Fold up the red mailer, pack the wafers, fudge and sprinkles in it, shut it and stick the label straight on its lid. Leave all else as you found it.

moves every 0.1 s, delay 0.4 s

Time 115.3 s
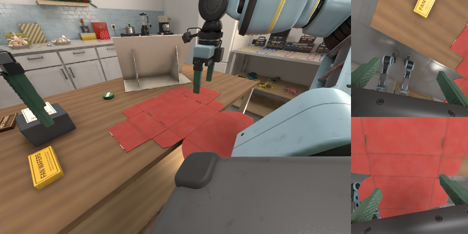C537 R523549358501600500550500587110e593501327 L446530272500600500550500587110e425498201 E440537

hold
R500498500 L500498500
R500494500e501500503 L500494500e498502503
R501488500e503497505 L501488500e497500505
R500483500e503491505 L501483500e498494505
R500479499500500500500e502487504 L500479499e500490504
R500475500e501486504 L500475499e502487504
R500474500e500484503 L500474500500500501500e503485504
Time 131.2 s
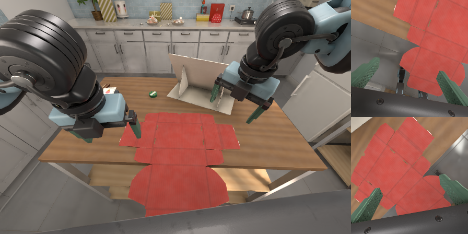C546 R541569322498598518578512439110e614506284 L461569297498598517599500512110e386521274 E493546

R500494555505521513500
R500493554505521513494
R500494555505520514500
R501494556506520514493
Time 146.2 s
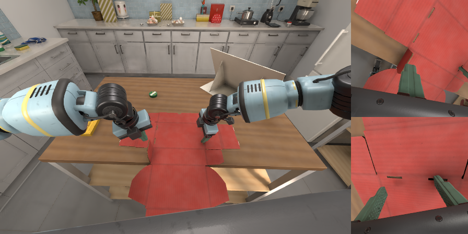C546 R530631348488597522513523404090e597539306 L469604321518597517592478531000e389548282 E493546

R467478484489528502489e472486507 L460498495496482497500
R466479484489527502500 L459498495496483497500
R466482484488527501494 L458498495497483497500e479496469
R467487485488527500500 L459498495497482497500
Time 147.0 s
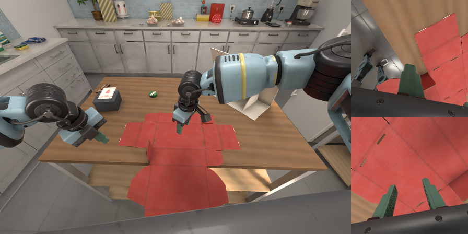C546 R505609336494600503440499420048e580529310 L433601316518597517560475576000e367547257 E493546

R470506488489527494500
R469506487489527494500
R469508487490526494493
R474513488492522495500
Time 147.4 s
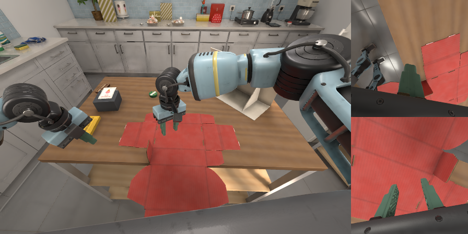C546 R493608331498600490415493447043e565530312 L425600315518597517550477584000e363546249 E493546

R481519488493516496492
R489525489496509498500
R496530490499503500493
R502540487
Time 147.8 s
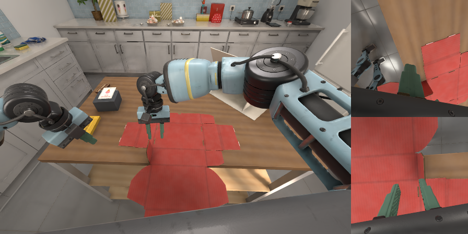C546 R480610325500597475401497486036e549535311 L425600315517597516550477583000e363546249 E493546

R505549484498499498478e495522500
R500519495e496506499
L499499499
hold
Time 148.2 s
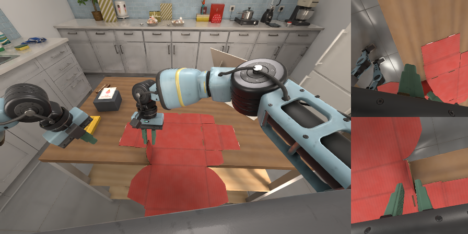C546 R474620320499595470400499502021e543541311 L425601315517597516550477583000e363547250 E493546

hold
hold
hold
hold
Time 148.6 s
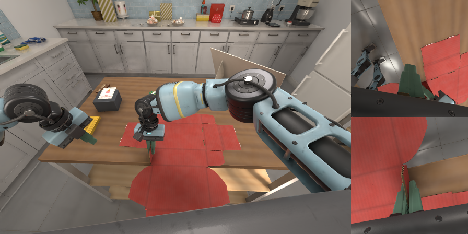C546 R474628317499595469400499502002e542546311 L425601315517597516550477583000e363547249 E493546

L500499499
hold
L500500500
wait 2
R505502494501492499500
R509500489501484499500
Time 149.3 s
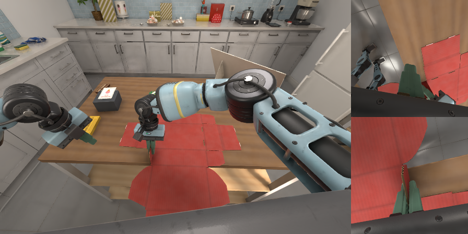C546 R474628317499595469400500502002e542546310 L425601315517597516550477583000e363547249 E493546

R512500488501481500500
R512499489500481500500
R513498490500481500500
R514498490500481500500
R515499490500481500500
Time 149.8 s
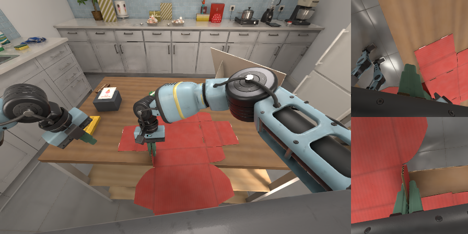C546 R476628315503595469400500491002e542545310 L425601314517597516550477583000e363547249 E493546

R516500491500482500500
R517500493500482500500
R517500495500482500500
R518500496500482500500
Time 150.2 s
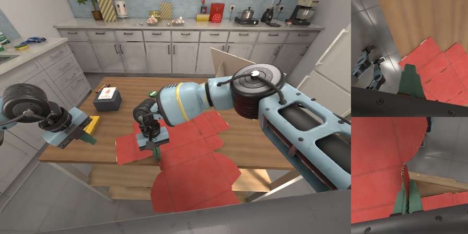C546 R482627310513595472409500459002e544543311 L425601314517597516550477583000e363547249 E493546

R519500497500482500500
R520500498500482500500
R521500499500482500500
R521500501500482500500
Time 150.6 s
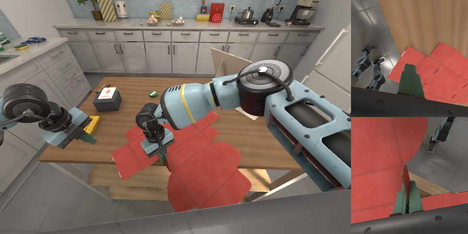C546 R490627307520595476424500435002e548542312 L425601314517597516550477583000e363546249 E493546

R520500502500481500500
R521500504501481500500e511491500
R522500505501482500500
R521500506500482500500
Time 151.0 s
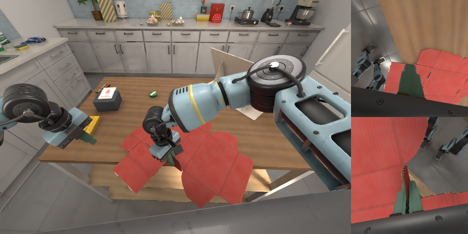C546 R499627306526595483445500417002e553539312 L425601314517597516550477583000e363547249 E493546

R521501508500482500500
R521501510500482500500
R521500511500482500500
R521500512500482500500
